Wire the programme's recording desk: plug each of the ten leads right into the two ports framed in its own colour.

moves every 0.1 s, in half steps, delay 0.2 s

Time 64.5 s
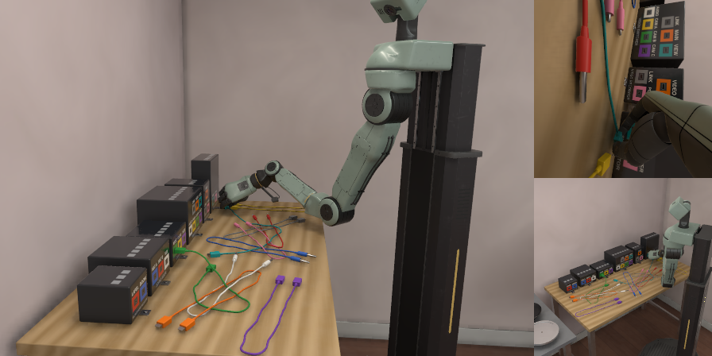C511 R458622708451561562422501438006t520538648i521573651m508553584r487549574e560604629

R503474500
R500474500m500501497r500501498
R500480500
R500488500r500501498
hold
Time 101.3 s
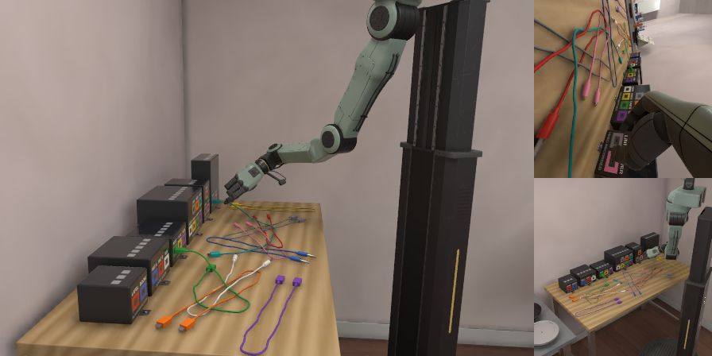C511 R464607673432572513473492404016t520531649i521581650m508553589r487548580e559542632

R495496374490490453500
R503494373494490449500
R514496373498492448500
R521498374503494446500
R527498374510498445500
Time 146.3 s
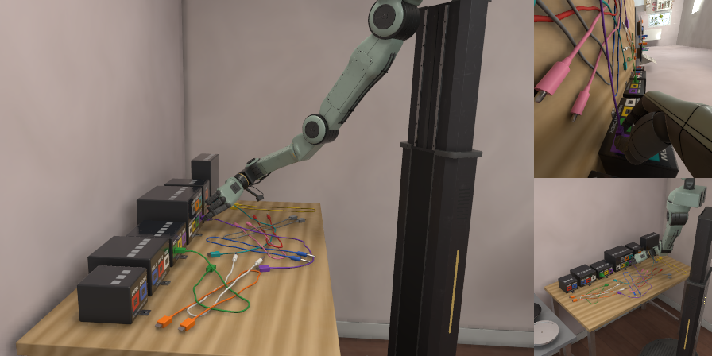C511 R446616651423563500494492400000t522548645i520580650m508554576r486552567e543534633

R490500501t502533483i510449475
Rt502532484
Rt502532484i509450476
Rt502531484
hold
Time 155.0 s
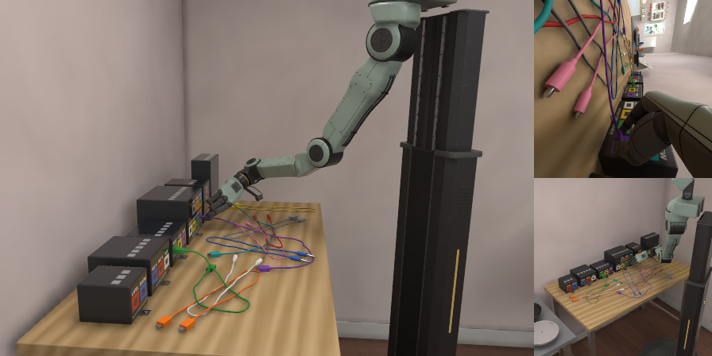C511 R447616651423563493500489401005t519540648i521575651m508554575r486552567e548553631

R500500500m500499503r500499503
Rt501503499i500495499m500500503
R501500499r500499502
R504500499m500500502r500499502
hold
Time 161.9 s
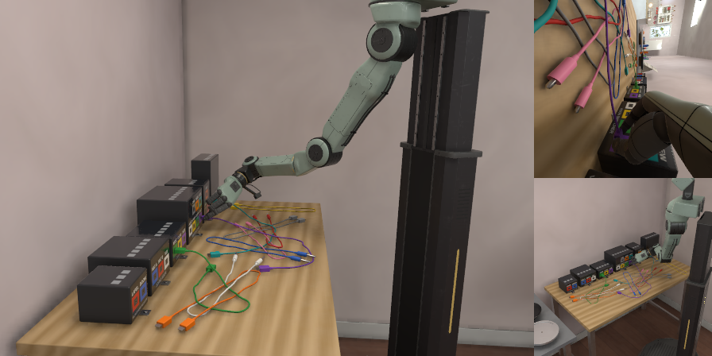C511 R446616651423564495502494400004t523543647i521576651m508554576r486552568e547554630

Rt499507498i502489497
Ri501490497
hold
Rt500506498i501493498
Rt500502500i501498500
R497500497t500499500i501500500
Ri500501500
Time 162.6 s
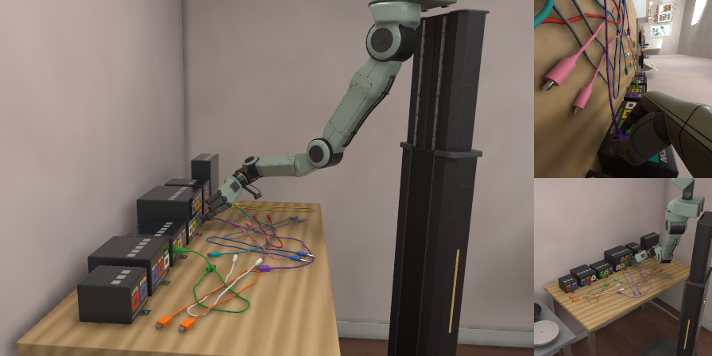C511 R446616651423564495502494400005t523541648i521575651m508554576r486552568e547554630

Rt500499500
Ri500501500
Rt500498500i500502500
Rt500498500
hold
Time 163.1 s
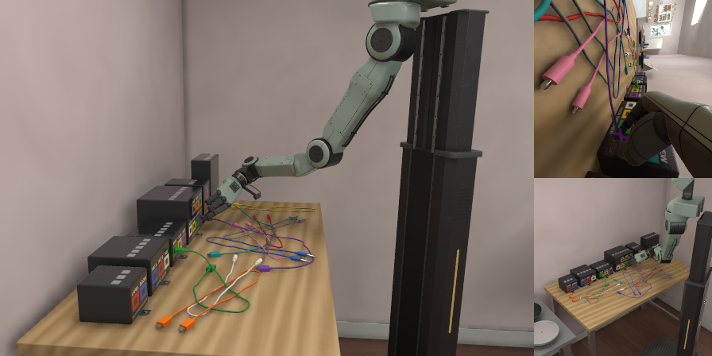C511 R445616650423564495502494400008t523539648i521577651m508554576r486552568e547554630

Rt498499500i499501499m500499505r500498504
Rt497498500i499500499m500499507r500499506
Ri499499500r500499506
Rt498498501i500499500r500499506
Rt499495501i500501500m500500503r500499505
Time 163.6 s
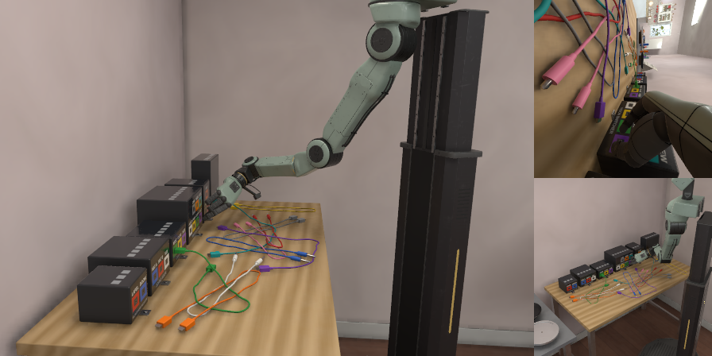C511 R445616650423564495502494400010t522537648i520579650m508553580r486550571e547554630

Rr500499505
Rm500500503
Rm500500503
R507490499
R518472499500502500500m500500503
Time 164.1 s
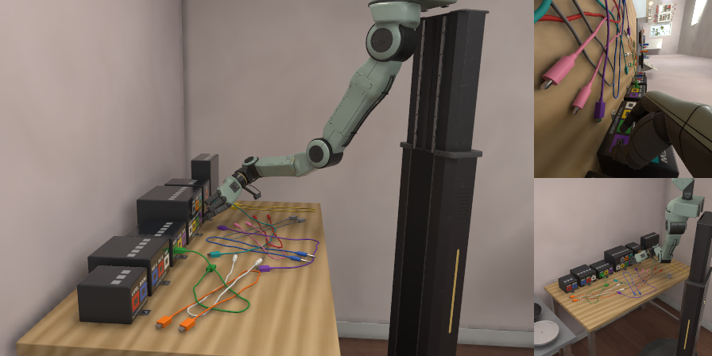C511 R445616650423564495502494400016t520532649i520580650m508553585r486549579e547554630

R527468496500508500500
R534478489501518501500m499500502
R538486482501526501500
R540492477504530501500
R542498474504536501500m500500501
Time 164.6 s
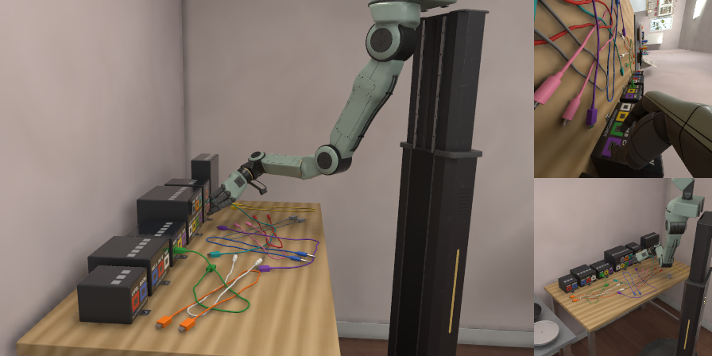C511 R451610650423564501495495400016t520532649i520581650m508552588r486549580e556560623

R545504472504540501500
R542508472504540501500
R540510474506536503500
R530516482504526501500
R516524490501514501500
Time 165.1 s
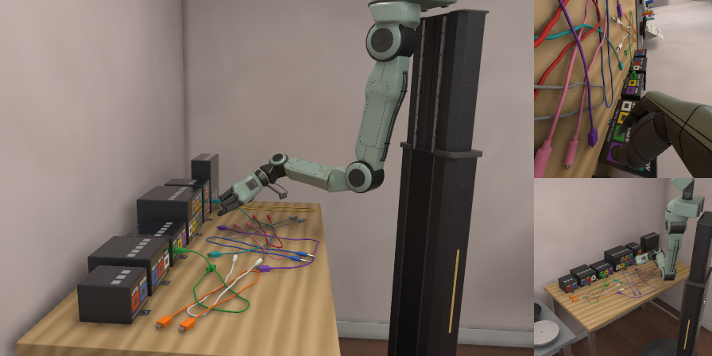C511 R463610644428563529461498408016t520532649i520581650m508552590r486549580e578568602

R506520497501506501500
hold
hold
R497510500500502500500t500502500i500498500
R493522501500504500500t500503499
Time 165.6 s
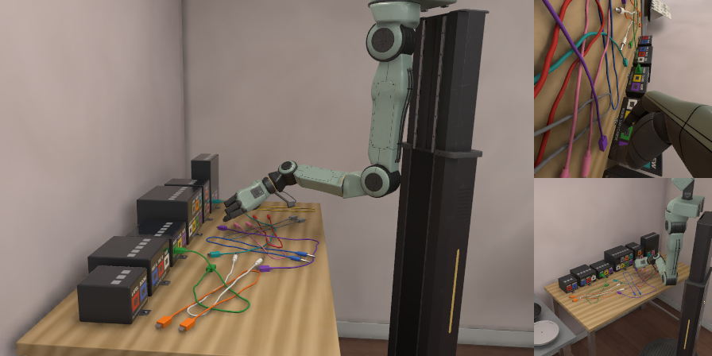C511 R467614642432562540449500414016t520532649i520581650m508552590r486549580e587569595

R490530504500506500500t500507499i500494499m500500498r500500498
R489532506500506500500t500501500i500498500m500501500r500499500
R493532504500504500500t500503500i501495499m500500499r500500499
R499526501t500499500i500501500m500500501r500500501
R501520499
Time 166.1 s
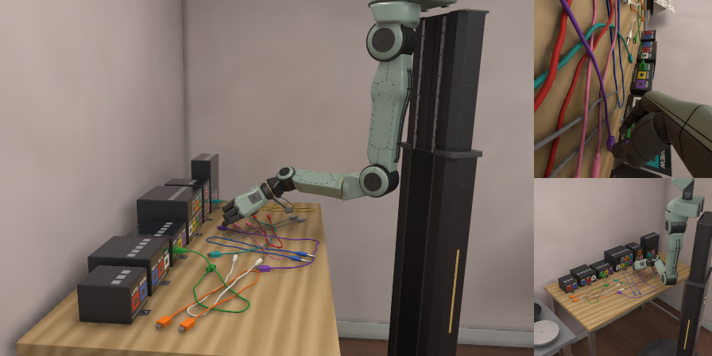C511 R465620643434562543446500416009t520536648i521576650m508552588r486549579e585569595

R500514500
hold
R500504500
Rt500499501
hold
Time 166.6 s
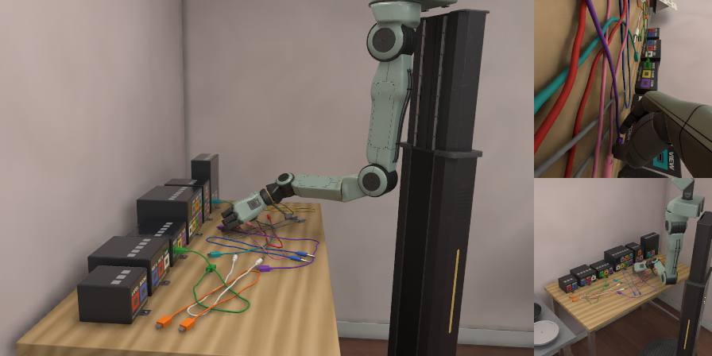C511 R465625643434561543445500416010t520536648i521577650m508552589r486549580e585569596

R500506500i500501501
R500508500494500503500
R501508501489500506500i500502501
hold
R497508500497500500500
hold
Rt504499500
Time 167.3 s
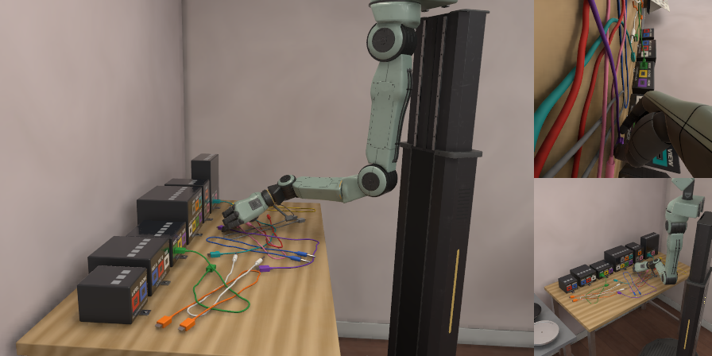C511 R465625643432561540445494417010t517535649i521577650m508552589r486549580e584569596

Rt504503500i500498500
R499504499t503506500i501494500
R500502500
Rt503506500i501493500
Rt502506500i501492499
R500502500i501491499
R500500500t501506500i501491499
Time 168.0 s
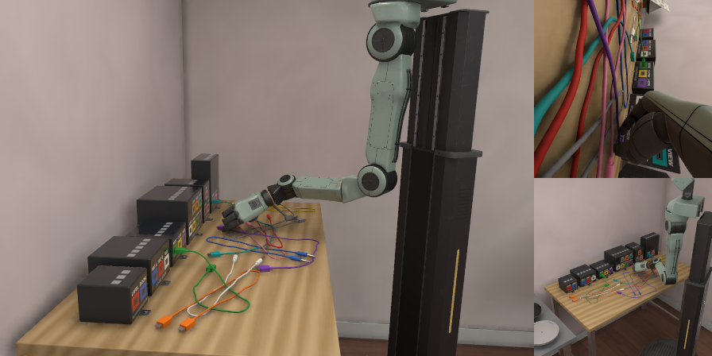C511 R465625643432561540445494417004t518540649i521573651m508552589r486549580e584569596

R500496500t501506499i501492499
R500490500t501503500i501496500
R500482500t501506498i501493498
R500478500t501509497i501490497m500500496r500500496
R500476500t501509498
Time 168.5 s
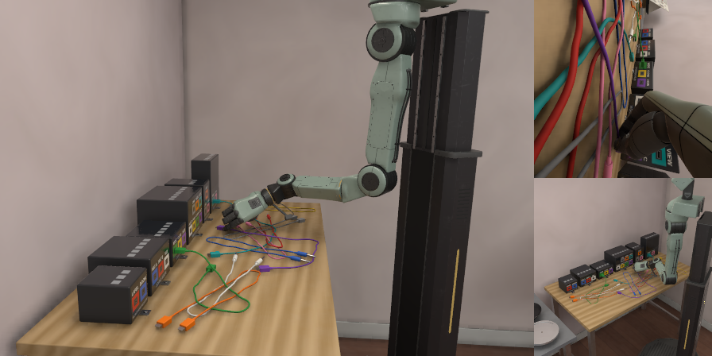C511 R465624643432562540445494417000t519545649i522566651m508552589r486549580e585569596

R500476500i501493498m500500496
R500476500m500500496r500500497
R500478500t501511497m500500496r500500497
R500484500
R500490500m500500497r500501497
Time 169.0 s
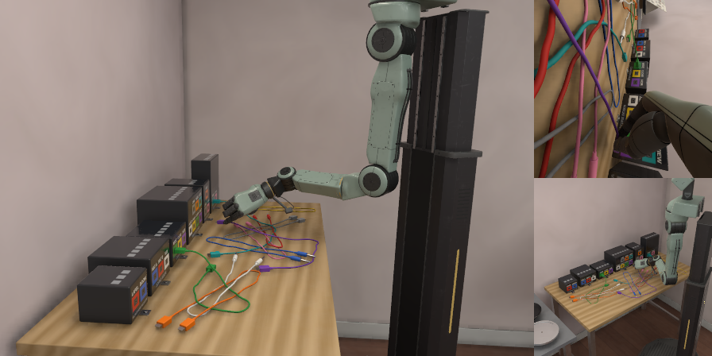C511 R465617643432562540445494417000t519544650i522563651m508553584r486549575e585569596

hold
hold
hold
R496500504501492501500
R493498507503484503500
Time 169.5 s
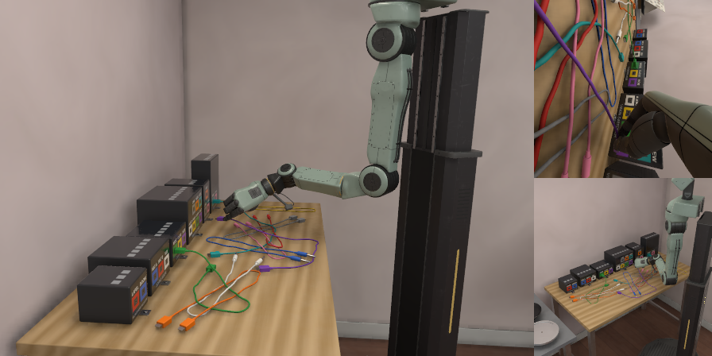C511 R465615643432562540445494417000t519545650i522564651m508553580r486550571e586569595

R489498511503480506500
R487500513503474506500
R486502514503472506500
R484502516504472507500i501491497
R483504514503472506500r500501500
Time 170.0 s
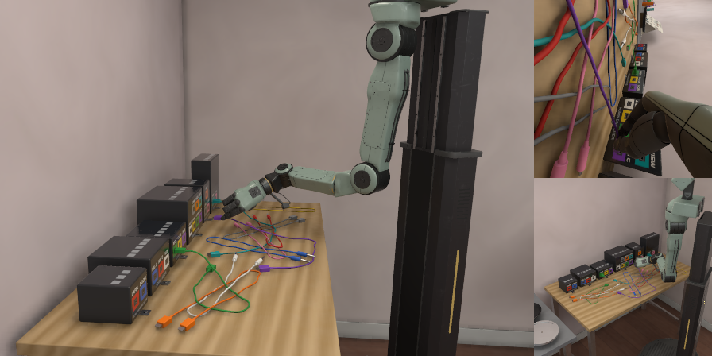C511 R462614645423558528462494408000t519545650i522564651m508553580r486550571e580569601

R482504513501476504500i501492497
R482504513501480504500i501490497
R483504509501484504500i501491497
R484502504
R487502501500498500500
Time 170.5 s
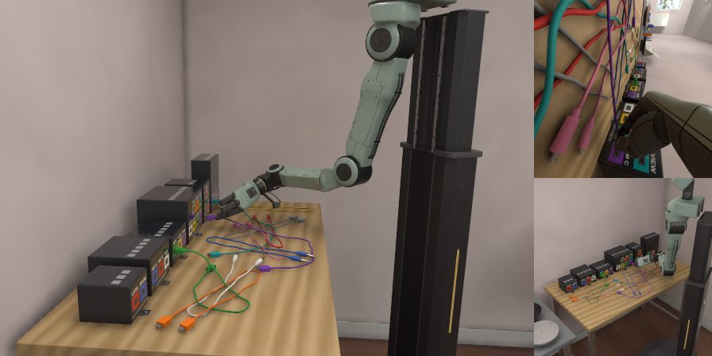C511 R457615648415552511484495401000t519546649i522565651m508553580r486551571e568565613

hold
R499500499
hold
hold
R499500501497498503500
R497500500494496506500
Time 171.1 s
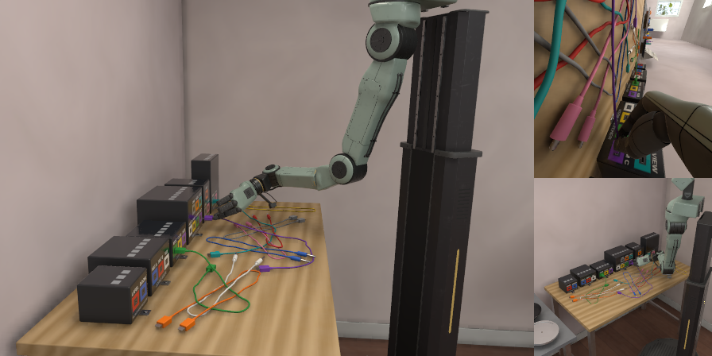C511 R455616648415552509486495401000t519544650i522562650m508553580r486551571e565564616

R496500501
R494500503
hold
hold
hold
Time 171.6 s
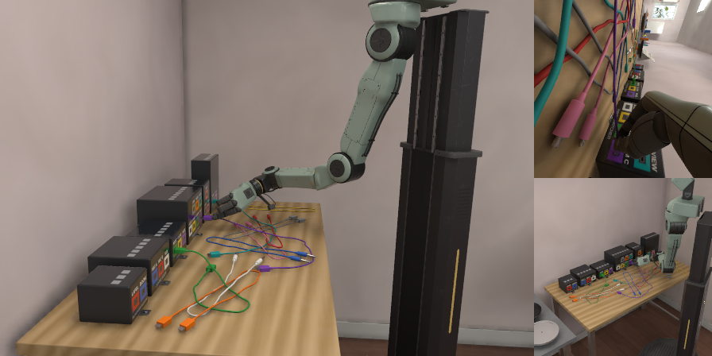C511 R454616649414550506488492401000t519544650i522562650m508553580r486551571e563563618

R500500497496500501500
R500500497493500501500
R499498499
R496498499
R497500500
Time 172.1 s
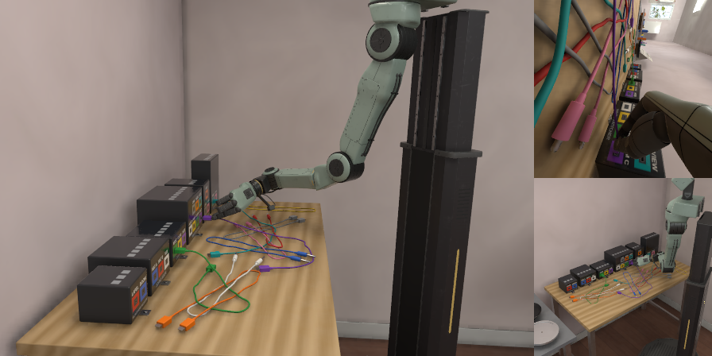C511 R454616648413550505488489401000t519544650i522562650m508553580r486551571e563563618

R499500501
R497500500
R494500500
Rt501512497i501492498
R494500500t501513496i501491497m500501499r500500499
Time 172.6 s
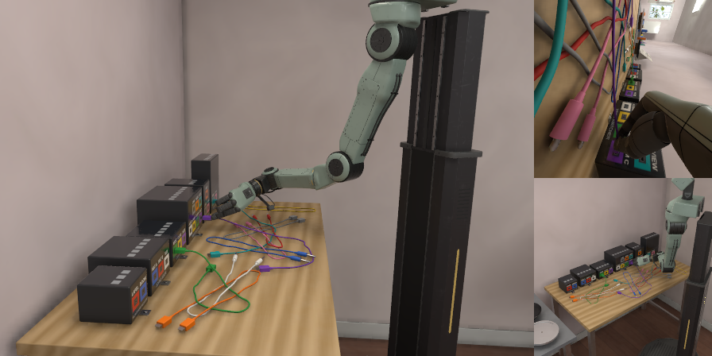C511 R453616648413550505488489401000t519544650i522562650m508553580r486551571e563563619

Rt502514496i502490497m500501498r500500498
Rt501514496i502487496m500501497
R496498501t502515495i503486495r500501498
Rt501517495i502485495
Rm500500499
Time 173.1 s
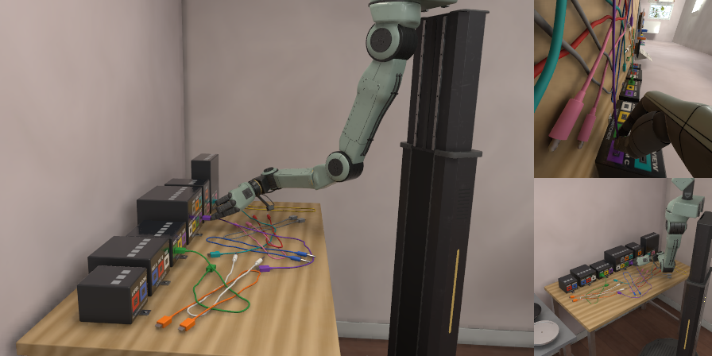C511 R453616648413550505488489401000t519545650i523562650m508554577r486551569e562563619

Rt501519494i502485494r500500499
R496500501499500501500t502519494i503483494
R494500503496500501500t502519494
R493500504494500500500
R490500504494500500500
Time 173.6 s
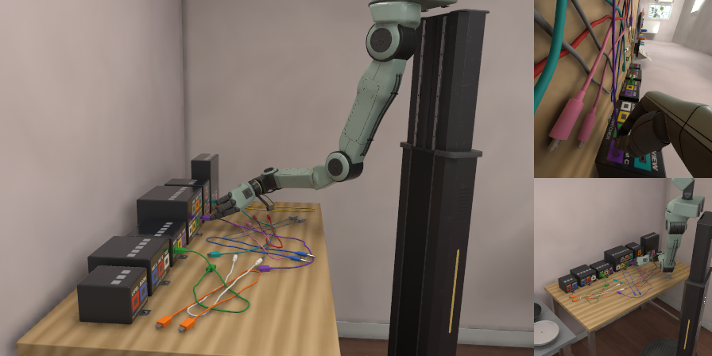C511 R453616648413549504488488401000t519546650i522563651m508554576r486551567e562563619

R489500503
R487500501
hold
hold
R487498501
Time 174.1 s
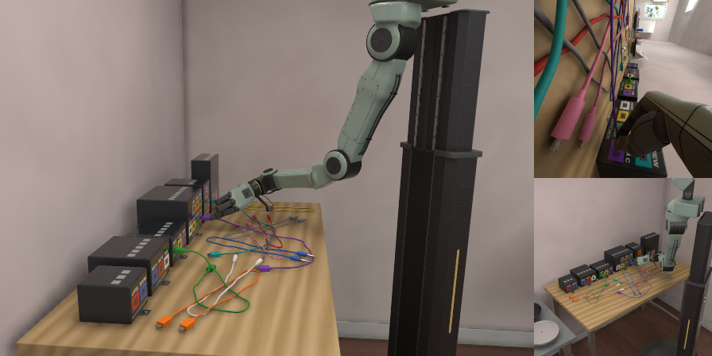C511 R452616648413550503488485402000t519546650i522562650m508554576r486551567e561562621

R486498503
R484498504
R482498504
R483500503
R480498503t502517495i503485495
R480498503t501512497i501491497m500500501r500500501
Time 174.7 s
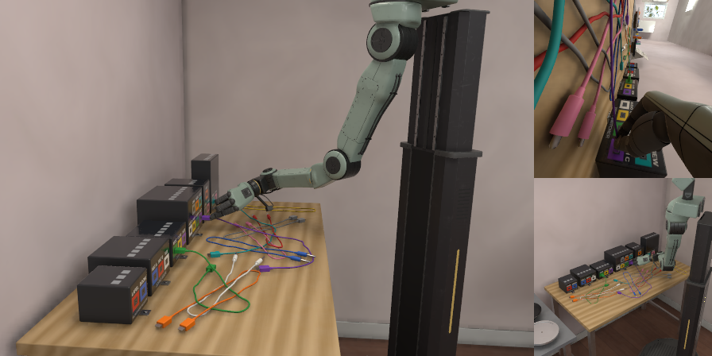C511 R452615649413550503488485402000t519546650i523562650m508554576r486551567e560561621

R480498503t501511497m500499503r500499503
Rm500499504r500499504
hold
Rt498512496i501492497m500500503r500499503
Rt498513496i502491497r500499501
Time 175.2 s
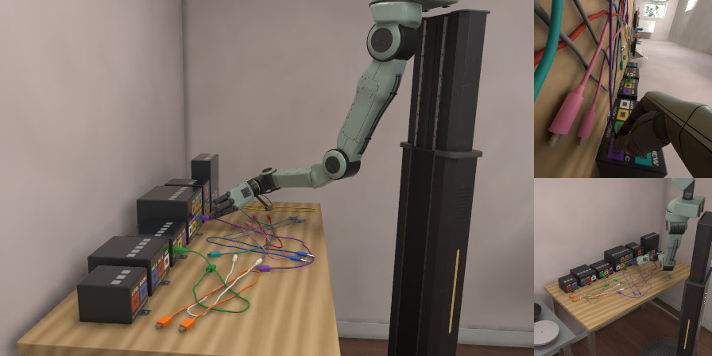C511 R451615649414550503488485402000t522546650i523561650m508553579r486551570e560561621

Rt498514496i502489497m500500501
R482500501500498506500
R482502501501498510500t497516495i502487495m500500498r500501498
R479502501501500510500t497517494i502485494m500500497
R476502501501500507500t497517494i502484494r500501498
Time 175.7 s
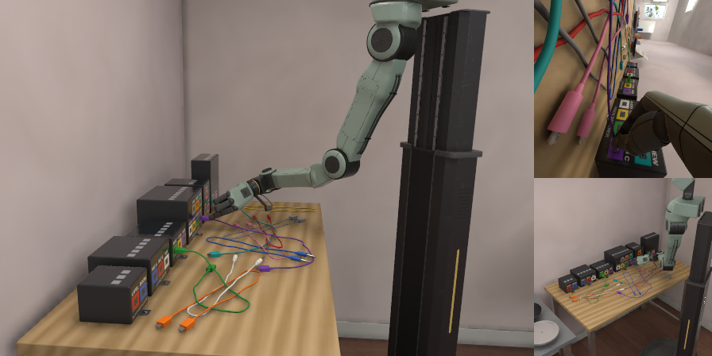C511 R451615649413549502489484402000t524547650i523562650m508553581r486550572e559561622

R475500503501500507500t497517494i502483493m500501497r500501498
R473500501r500501498
hold
hold
hold
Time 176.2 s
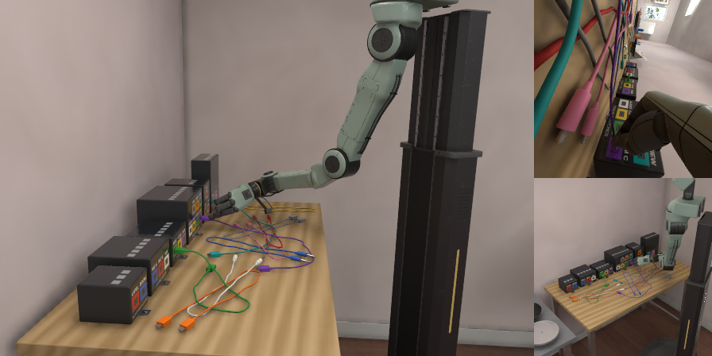C511 R451615649410544503489484402000t525549649i522562650m508554577r486551569e560561622

Rm500500499r500500499
hold
R482502501501500499500
R487500501500500494500
R493500499500500492500
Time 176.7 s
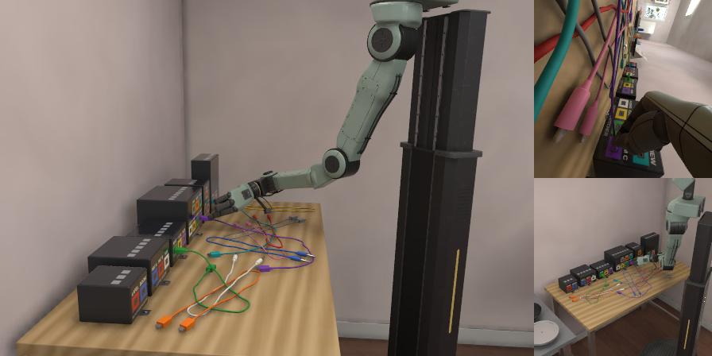C511 R451615649410544503489484402000t525550649i522563650m508554576r486552568e559561622

R499500499500498492500
R501500499500498492500
R503500497499500493500
R503500497499500496500t498514495i503484494
Rt498512496i503487495
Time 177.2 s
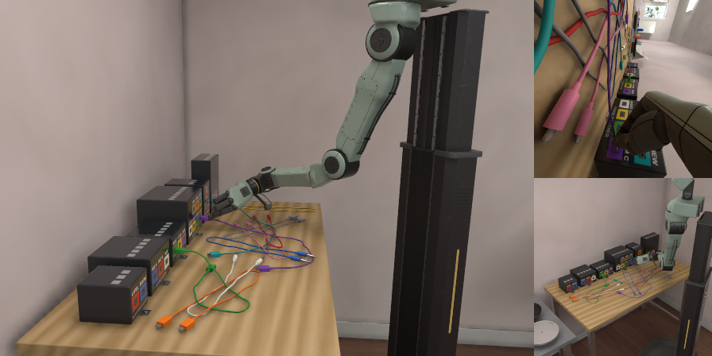C511 R451615649414551502488485402000t523549649i522563650m508554576r486552568e560561621

Rt498509497i502490497m500500502r500500501
Rt497509497m500499503r500499503
Rm500499504r500498504
Rm500499504r500499504
hold
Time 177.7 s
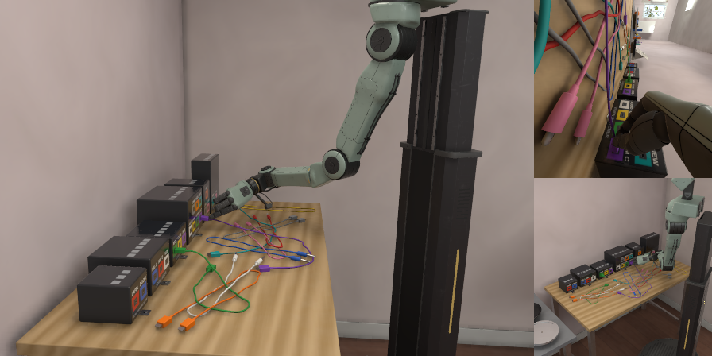C511 R451615649415552502488485402000t522549649i523563651m508553578r486551569e560561621

Rm500500502r500500502
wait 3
Rt500508497i501492497
Rt500502498i500499499m500500503r500499502
Rt499494499i498508500m500500506r500499505
Rt499492499i498513500m500500507r500499506
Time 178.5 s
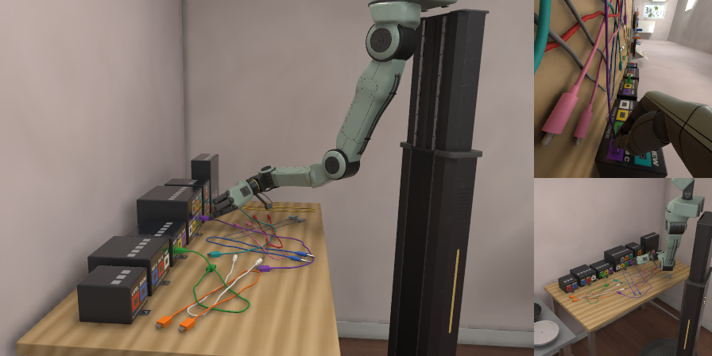C511 R451615649415552502488485402000t520548650i523562650m508553582r486550573e560561621

Rt500492500
Rt500495500i499508500
hold
hold
hold
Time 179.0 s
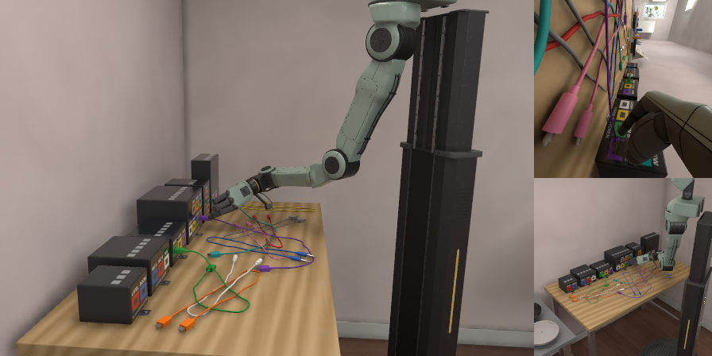C511 R451615649415552502488485402006t519538649i521574650m508553590r486549580e560561621

R500502500
R500506500
R500510497
R500512497
R500510497
R500506500
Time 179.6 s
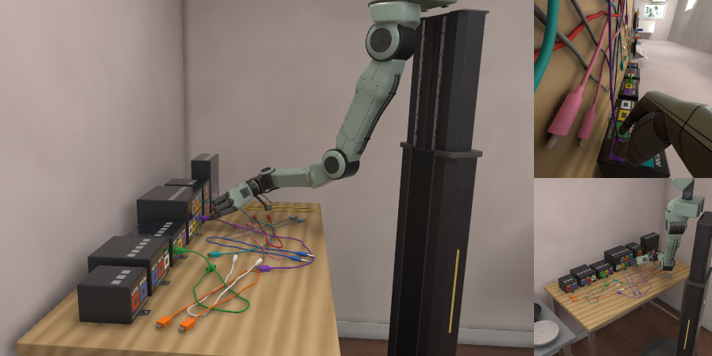C511 R451617649415552502488485402006t520539648i521574650m508553590r486549580e560561621

R500504500
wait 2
Rt500501500i500499500
Rt500504500i501496500
Rt500505500i501495500
Ri500495500
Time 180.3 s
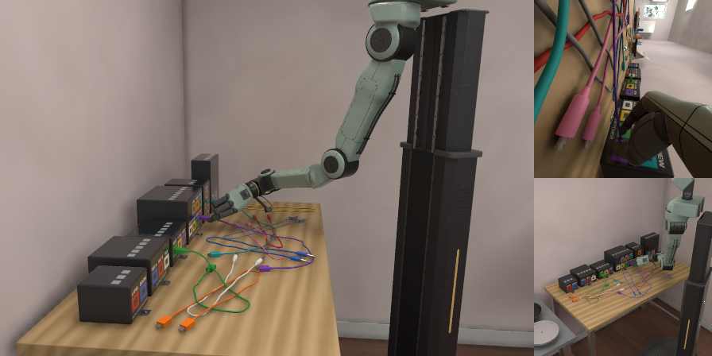C511 R451618648415552502488485402004t520540649i521573650m508553590r486549580e559561622

Rt500504500i500495500
Rt500504500i500495500
Rt500504500i501495500
Rt500501500
Rt500505498i501494498m500500499r500500499
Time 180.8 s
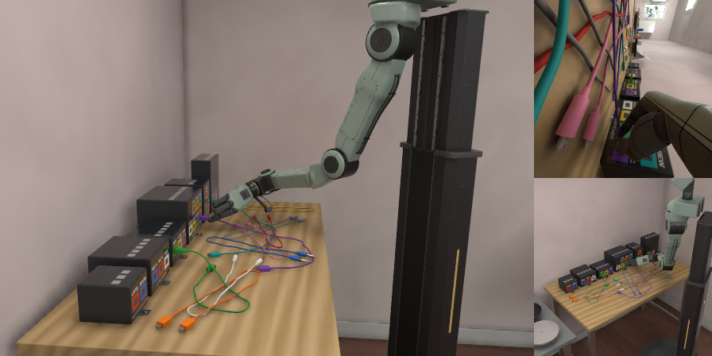C511 R451618648415552502488485402000t520544649i522567651m508553590r486549580e559561622

Rt501510497i502490497m500500496r500500497
Rt501513496i502488496r500500496
Rm500500496
Rm500500496r500500497
Rm500500496r500500497
Rm500500496r500500497
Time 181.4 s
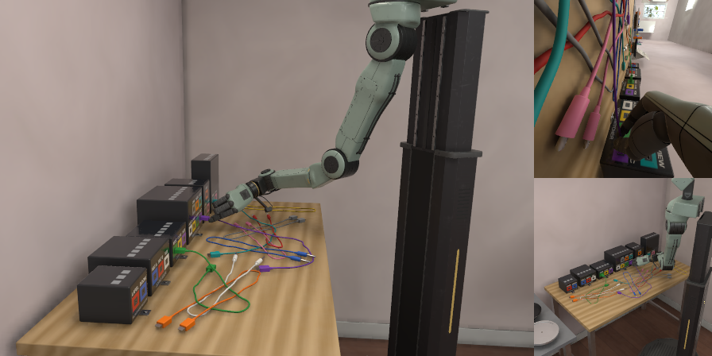C511 R451618648415552502488485402000t520545649i523565651m508553586r486549576e559561622

Rt501513496i502488495m500500496r500501497
R497498500t502519493i503481492m500500496r500501497
R496498501t502522492i503479491m500500497r500501497
R494496503m500501497r500501497
R490496504
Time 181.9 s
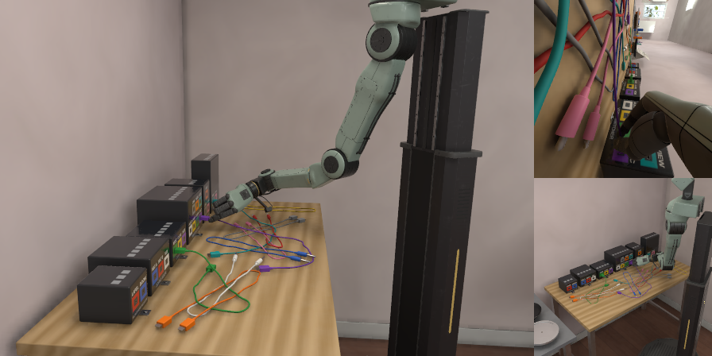C511 R451618648415552502488485402000t520546649i523565650m508553579r486550571e559561622

R487496504r500501498
R484496507r500501499
R482498507
R480498506
R480500506
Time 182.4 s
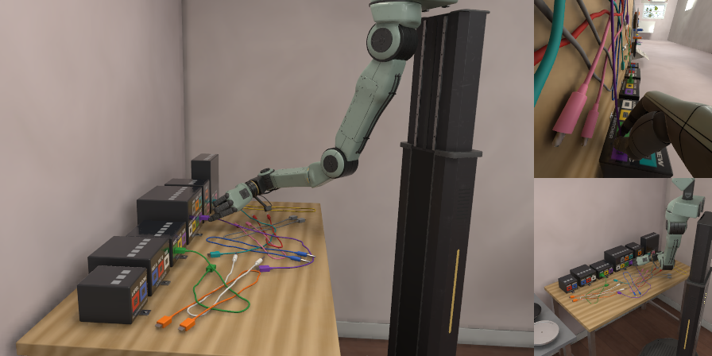C511 R450617649415553502488485402000t520546648i522565650m508554576r486551568e558560623

R479500504
hold
R479498504
hold
hold
R486500503
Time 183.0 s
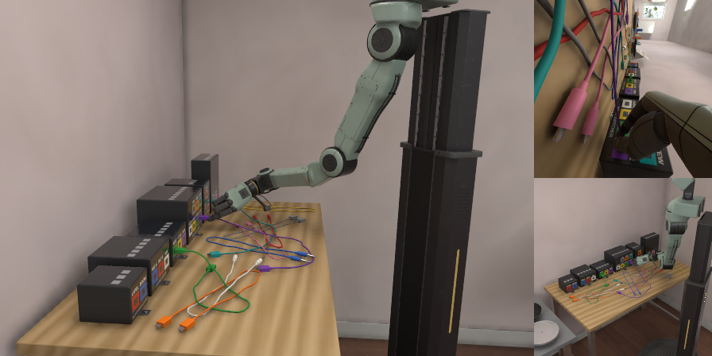C511 R450617649415553502488484402000t520546648i523565650m508554576r486551568e558560623

R492500500t501519493i503481492
R497500500
R501500499t501518494i503482493
R504500499t501517494i502483493
R506500497
hold
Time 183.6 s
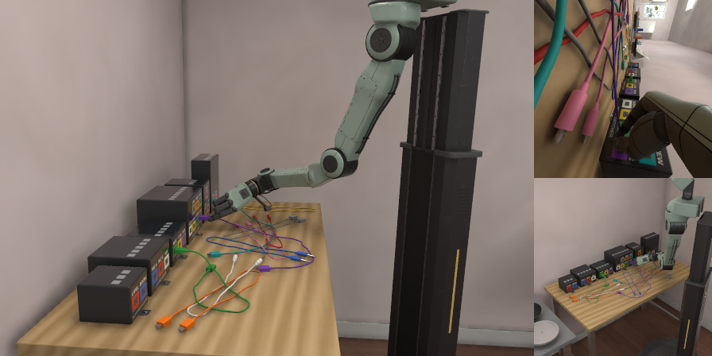C511 R451617649415552502488485402000t520546649i524565650m508554576r486551568e559561622

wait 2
Rt502516495i503484494
Rt501509497i501491497m500500502r500499502
Rt501496499i500505499m500499509r500497507
Rt500487500i498514500m500499507r500498508
Rt501485500i498516499m500499509r500499507
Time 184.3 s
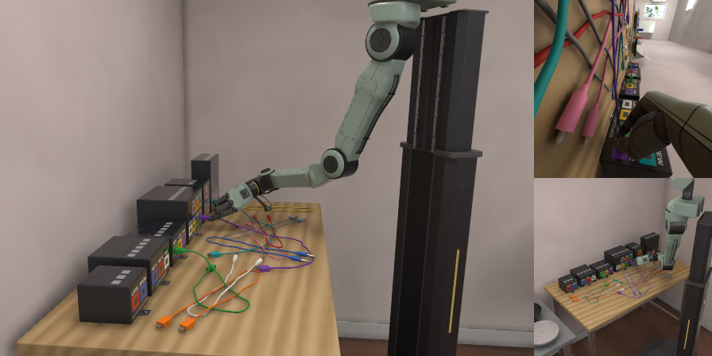C511 R451617649415552502488485402000t519546649i522566650m508554577r486551569e559561622

Ri498512500m500500506r500500506
Rt500496500m500499504
Ri500501500m500500502
R503498500
R516486499
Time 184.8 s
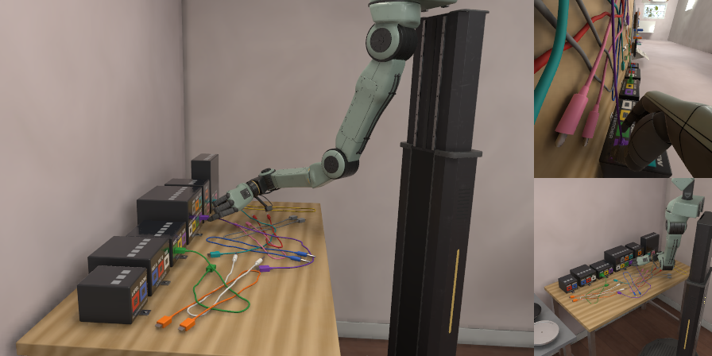C511 R451617649415552502488485402017t519531648i520581650m508552589r486549579e559561622

R530472493
R537466472501494499500
R537466443503488497500
R531476415504484496500
R524486394504480496500
